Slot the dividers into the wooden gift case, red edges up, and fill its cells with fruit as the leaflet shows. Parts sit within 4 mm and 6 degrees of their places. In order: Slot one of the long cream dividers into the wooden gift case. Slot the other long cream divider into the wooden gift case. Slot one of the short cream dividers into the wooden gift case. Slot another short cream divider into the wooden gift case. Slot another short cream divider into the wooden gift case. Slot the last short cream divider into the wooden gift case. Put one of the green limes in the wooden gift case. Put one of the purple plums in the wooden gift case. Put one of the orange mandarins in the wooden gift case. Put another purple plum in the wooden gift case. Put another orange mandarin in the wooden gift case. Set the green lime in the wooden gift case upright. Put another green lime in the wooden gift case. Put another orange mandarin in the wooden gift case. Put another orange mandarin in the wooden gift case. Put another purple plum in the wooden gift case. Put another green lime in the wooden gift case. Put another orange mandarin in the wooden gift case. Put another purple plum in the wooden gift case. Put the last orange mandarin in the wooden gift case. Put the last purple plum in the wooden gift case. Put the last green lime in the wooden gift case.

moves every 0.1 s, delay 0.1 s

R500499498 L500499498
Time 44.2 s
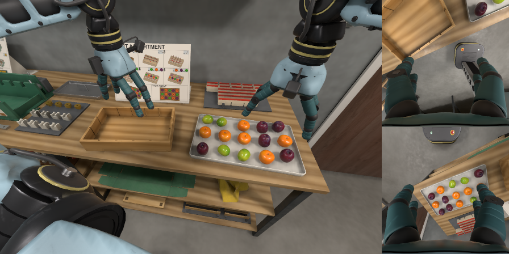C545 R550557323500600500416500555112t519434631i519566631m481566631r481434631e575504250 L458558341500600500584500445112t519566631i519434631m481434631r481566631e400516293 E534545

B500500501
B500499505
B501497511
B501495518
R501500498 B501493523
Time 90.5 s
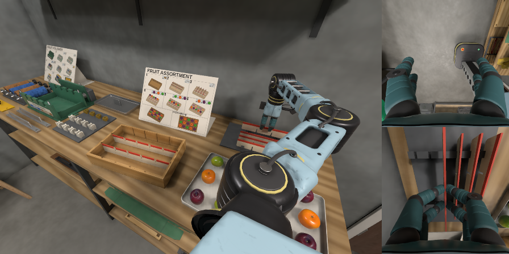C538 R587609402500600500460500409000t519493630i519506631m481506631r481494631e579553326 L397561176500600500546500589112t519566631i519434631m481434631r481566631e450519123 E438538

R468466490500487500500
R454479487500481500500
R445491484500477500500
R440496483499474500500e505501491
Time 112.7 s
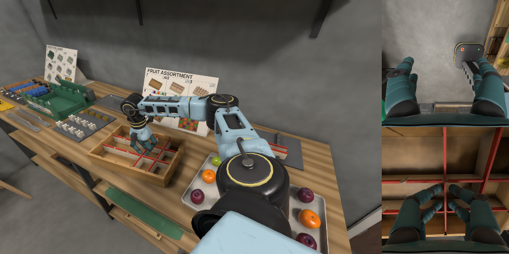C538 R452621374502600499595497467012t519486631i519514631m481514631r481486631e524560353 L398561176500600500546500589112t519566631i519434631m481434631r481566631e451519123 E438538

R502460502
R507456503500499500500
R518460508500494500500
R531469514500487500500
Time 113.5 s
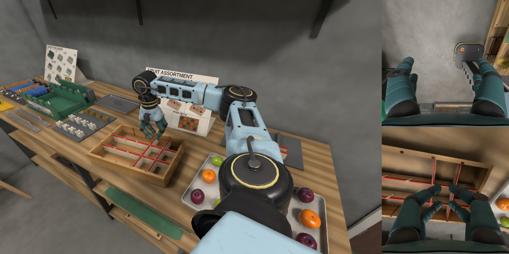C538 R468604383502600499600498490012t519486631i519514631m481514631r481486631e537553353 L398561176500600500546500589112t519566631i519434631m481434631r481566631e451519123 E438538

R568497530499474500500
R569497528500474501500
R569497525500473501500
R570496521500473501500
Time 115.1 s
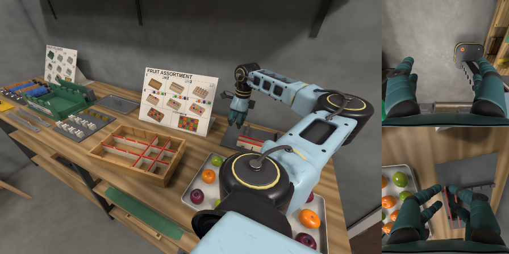C538 R558602395499600500549501587012t519486631i519514631m481514631r481486631e581546323 L397561176500600500546500589112t519566631i519434631m481434631r481566631e450519123 E438538

R547518496500487500500
R534521499e505508492
R520516500e502506497
Re501505499
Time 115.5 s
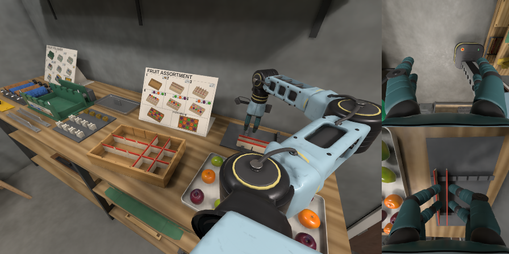C538 R568607395499600500541501591012t519486631i519514631m481514631r481486631e583547320 L397561176500600500546500589112t519566631i519434631m481434631r481566631e450519123 E438538

hold
hold
hold
hold
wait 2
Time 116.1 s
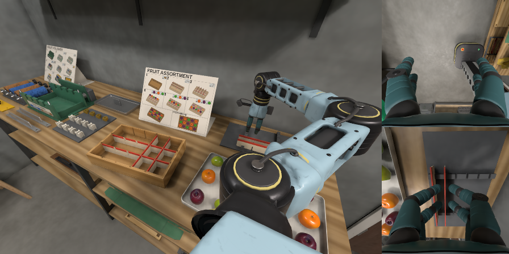C538 R569608395499600500541501591012t519486631i519514631m481514631r481486631e583548320 L397561176500600500546500589112t519566631i519434631m481434631r481566631e450519123 E438538

hold
R510505494
R520510489
R529515485
R532518483501500499500
R528520485
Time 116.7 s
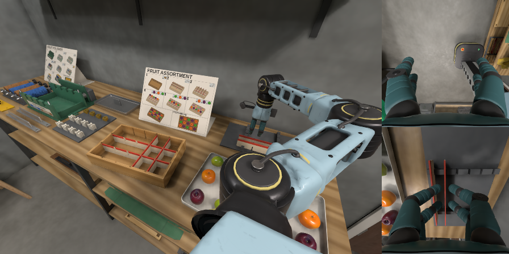C538 R575611392499600500541501591012t519486631i519514631m481514631r481486631e585548316 L397561176500600500546500589112t519566631i519434631m481434631r481566631e450519123 E438538

R520521489
R512521494
R506520496e501509500
R502514498
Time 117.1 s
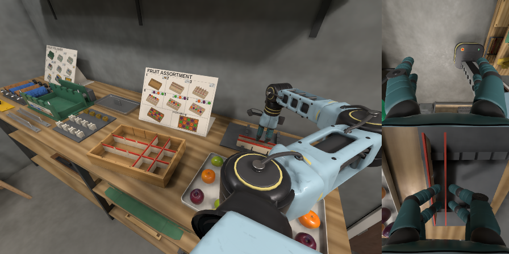C538 R581618389500600500541500591012t519486631i519514631m481514631r481486631e586550314 L397561176500600500546500589112t519566631i519434631m481434631r481566631e450519123 E438538

R500508499
hold
Rt500505500i500496501m500496501r500504501
hold
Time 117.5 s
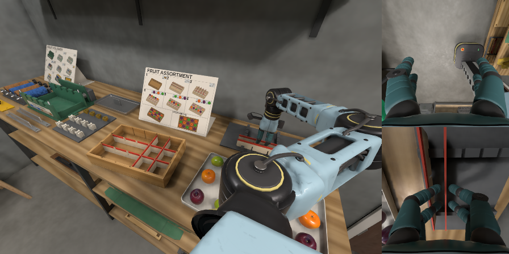C538 R581621389500600500541500591012t519486631i519514631m481514631r481486631e586551314 L397561176500600500546500589112t519566631i519434631m481434631r481566631e450519123 E438538

Rt500505500i500495500m500495500r500504500
Rt500506500i500494500m500494500r500505500
Rt500505500i500494500m500494500r500506500
Rt500501500i500497500
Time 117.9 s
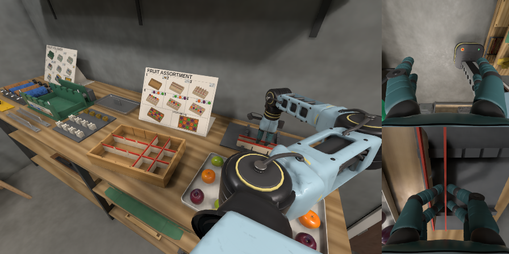C538 R581621389500600500541500591000t518492632i519509632m481509632r481491631e586551314 L397561176500600500546500589112t519566631i519434631m481434631r481566631e450519123 E438538

Rt500505497i500492496m500492496r500506497
Rt500514492i500479488m500480488r500518489
Rt500522487i500470479m500470479r500529480
Rt500523486i500468477m500468477r500531478
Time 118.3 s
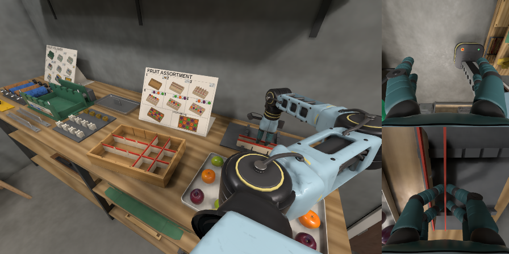C538 R581621389500600500541500591000t518493631i519507631m481507631r481493631e586551314 L397561176500600500546500589112t519566631i519434631m481434631r481566631e450519123 E438538

Rt500522487
R500497499i500469478
R500489499
R500478499
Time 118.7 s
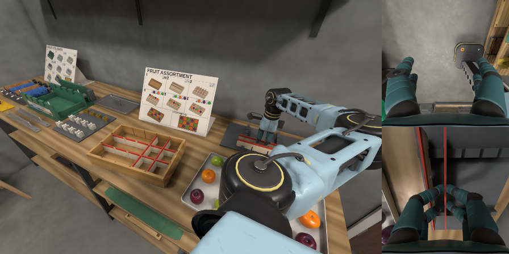C538 R581619389500600501541499591000t518494630i519506631m481506631r481493630e586551313 L397561176500600500546500589112t519566631i519434631m481434631r481566631e450519123 E438538

R500464499
R498454500500501500500
R490450499500503500500e500486498
R478453498500507500500e499488501
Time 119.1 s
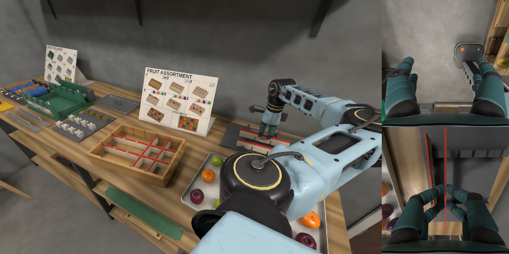C538 R581608389500600501542499591000t518494630i519506631m481506631r481493630e586546312 L397561176500600500546500589112t519566631i519434631m481434631r481566631e450519123 E438538

R459466497499512500500
R443480497499518500500
R432492496499521500500
R426497496500523501500e492497516
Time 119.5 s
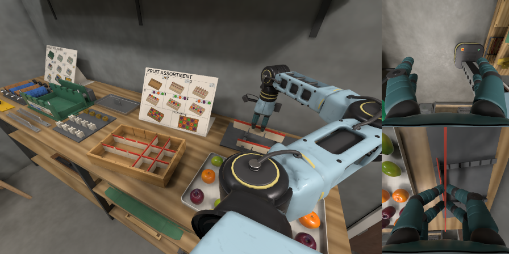C538 R566600388501600500556499583000t518494630i519506631m481506631r481493630e585543314 L397561176500600500546500589112t519566631i519434631m481434631r481566631e450519123 E438538

R424499495500523501500e490500520
R424500495500523501500e487501524
R424500495500523501500e484503528
R424501495500523501500
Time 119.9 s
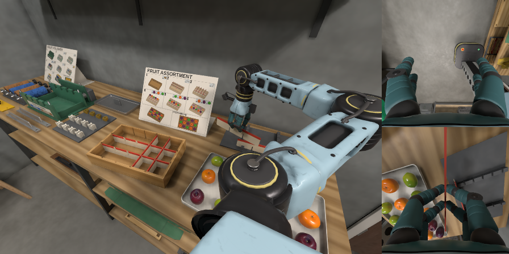C538 R543599387501600500574499567000t518494630i519506631m481506631r481493630e582543321 L397561176500600500546500589112t519566631i519434631m481434631r481566631e450519123 E438538

R424500495500523501500
R424500495500524501500
R424500494500524501500
R424500494500524501500
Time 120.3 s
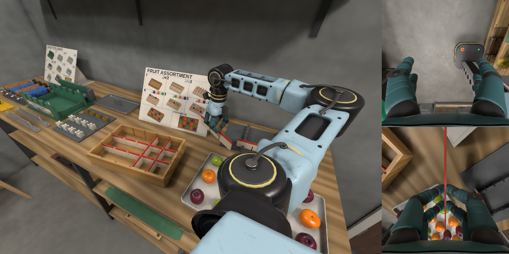C538 R519600385501600500589499546000t518494630i519506631m481506631r481493630e574544332 L397561176500600500546500589112t519566631i519434631m481434631r481566631e450519123 E438538

R425500494500523501500
R425500495500523501500
R425501495500523501500
R425501495501523501500
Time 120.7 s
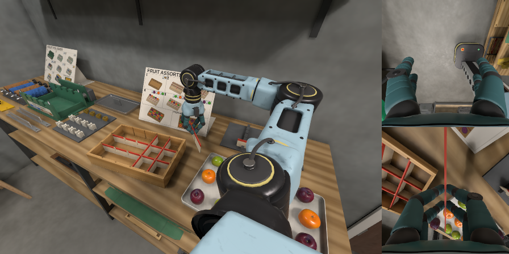C538 R496600384500600499597500523000t518494630i519506631m481506631r481493630e561547343 L397561176500600500546500589112t519566631i519434631m481434631r481566631e451519123 E438538

R425500494501524501500
R425500494501524500500
R425500494501524500500
R425500494501523500500e432513516
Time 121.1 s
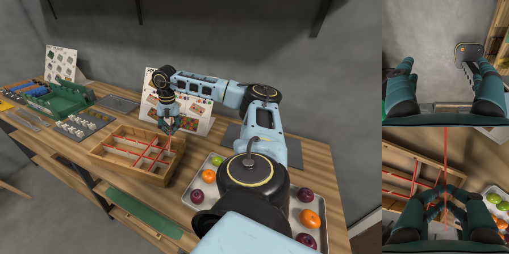C538 R473600382501600500600499498000t518494630i519506631m481506631r481493630e542553351 L397561176500600500546500589112t519566631i519434631m481434631r481566631e451519123 E438538

R424500494501523501500e431509510
R426500495501522501500
R432504495501519501500
R440508496501515501500
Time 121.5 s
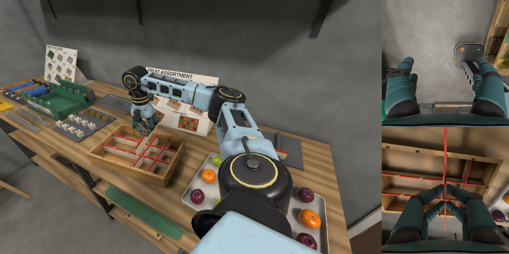C538 R448601380500600499596499472000t518494630i519506631m481506631r481493630e521556354 L398561176500600500546500589112t519566631i519434631m481434631r481566631e451519123 E438538

R452512496
R464513497
R478510499
R489506500
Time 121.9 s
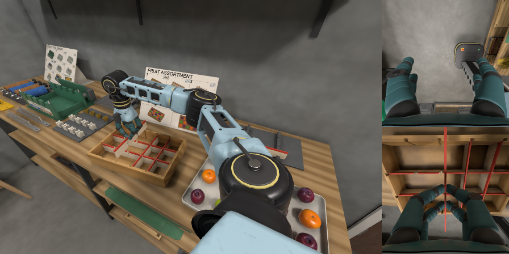C538 R437605379500600499594500467000t518494630i519506631m481506631r481493630e508557352 L398561176500600500546500589112t519566631i519434631m481434631r481566631e451519123 E438538

hold
hold
hold
hold
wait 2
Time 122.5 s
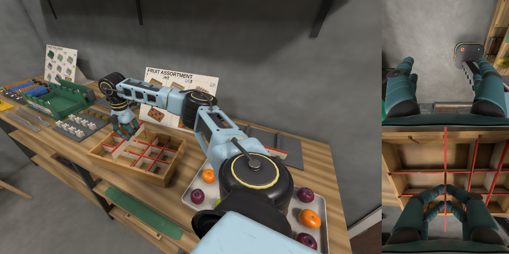C538 R436605380500600500594500467000t518494630i519506631m481506631r481493630e507558351 L398561176500600500546500589112t519566631i519434631m481434631r481566631e451519123 E438538

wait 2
R502504500500500499500t500521488
R502509500500500498500
R502513500
R501514500
R501514500
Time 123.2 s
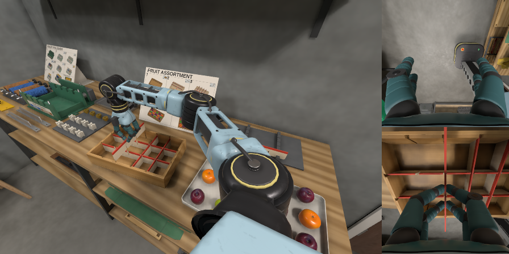C538 R436609380501600500594499467000t518494630i519506631m481506631r481493630e506558351 L398561176500600500546500589112t519566631i519434631m481434631r481566631e451519123 E438538

R501515499500499500500
R501517499
R501521499
R501523500500500500500
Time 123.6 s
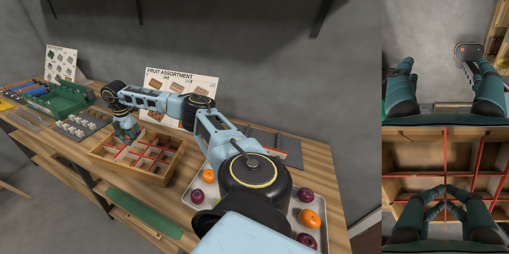C538 R436614380502600500595498468000t518494630i519506631m481506631r481493630e506560351 L398561176500600500546500589112t519566631i519434631m481434631r481566631e451519123 E438538

R501522500
R501519500
R501515499
R501509499
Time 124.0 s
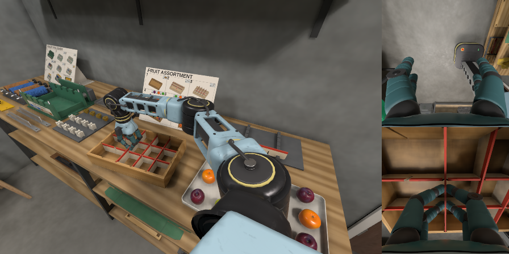C538 R436620380502600500595498468000t518494630i519506631m481506631r481493630e506563351 L398561176500600500546500589112t519566631i519434631m481434631r481566631e451519123 E438538

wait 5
Rt500511495i500482491m500483491r500517491
Rt500501500i500501500m500501500r500501500
Rt500498500i500502500m500502500r500498500
Rt500496500i500504500m500504500r500496500
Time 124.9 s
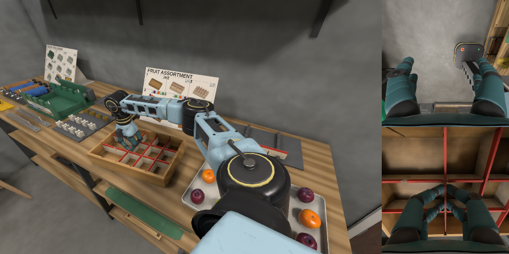C538 R436621380502600500595498468000t518493631i519508631m481508631r481492631e506563351 L398561176500600500546500589112t519566631i519434631m481434631r481566631e451519123 E438538

Rt500494499i500506499m500506499r500494499
Rt500494500r500494500
Rt500496500m500504500r500496500
Ri500501500
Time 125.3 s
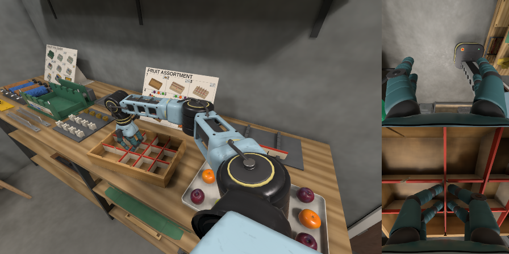C538 R436622380502600500595498468011t519486631i519513631m481513631r481487631e506563350 L398561176500600500546500589112t519566631i519434631m481434631r481566631e451519123 E438538

hold
hold
R501488500
R500476500
R500464499
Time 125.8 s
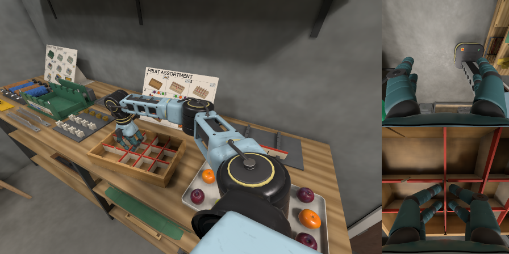C538 R436619380502600500595498468012t519485631i519514631m481514631r481486631e506562351 L398561176500600500546500589112t519566631i519434631m481434631r481566631e451519123 E438538

R500458499
R500460499
R501466500
R501478500
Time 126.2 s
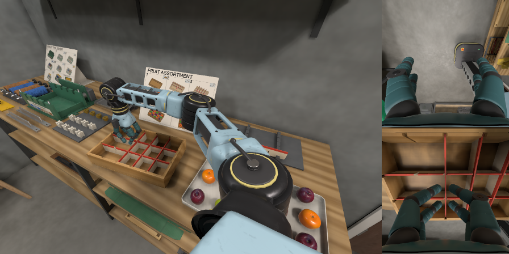C538 R436607380501600500595499468012t519485631i519514631m481514631r481486631e506558351 L398561176500600500546500589112t519566631i519434631m481434631r481566631e451519123 E438538

hold
hold
hold
hold
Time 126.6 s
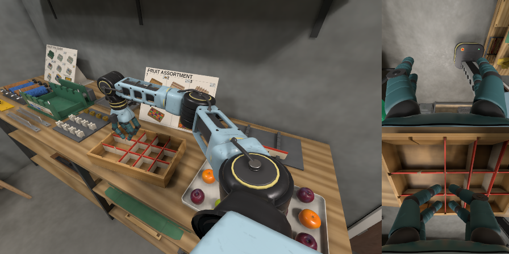C538 R436604380502600500595498468012t519485631i519514631m481514631r481486631e505557351 L398561176500600500546500589112t519566631i519434631m481434631r481566631e451519123 E438538

hold
B502501497
B507504490
B515508479
B524513466
